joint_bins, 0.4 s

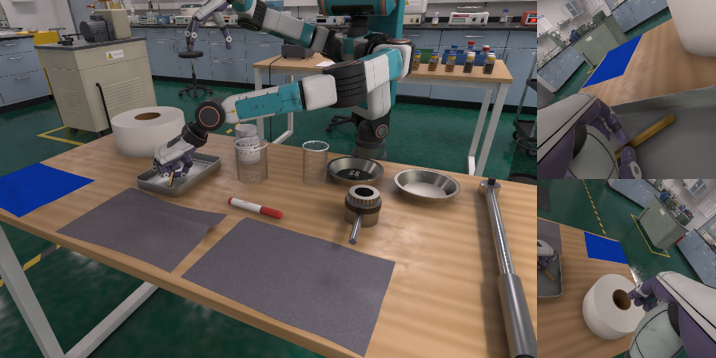R joints 122 17 -75 84 72 -97 64, 617 19 299, 0 0 -100, 100 0 0, 93, tips 15 -10 122, 21 103 119, 4 105 123, -13 105 119, -28 101 98. L joints 102 40 -101 60 89 -36 16, 791 264 4, 9 -10 -99, -98 15 -11, 0, tips 17 -36 104, 19 -56 103, 7 -33 70, -8 -29 64, -17 -31 56. Torso joints 203. Camera 784 1101 419, -26 -84 -47, -95 31 -3

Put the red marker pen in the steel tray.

128 128 128 128 128 128 128 255 128 128 128 128 128 128 128 128 128 128 128 128 128 128 128 128 128 128 128 128 128 128 27 128 137 129 126 118 130 128 127 136 128 127 137 127 128 133 128
